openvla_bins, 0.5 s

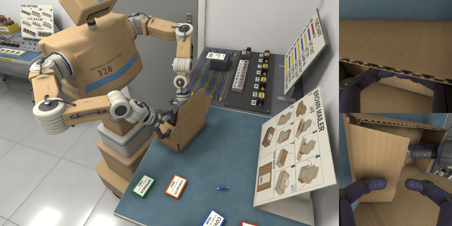R 12 61 942, 61 29 74, 33 -94 9, 25, tips 0 -20 129, 0 21 131. L 78 75 1060, 8 95 30, 65 -28 70, 0, tips 0 7 126, 0 -6 130. Base. Camera 1643, -8 -72 -69

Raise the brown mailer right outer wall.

128 135 131 113 126 140 53 128 127 129 128 128 128 128 128 127 128 128 128 0 128 128 128 128 128 128 128 128 128
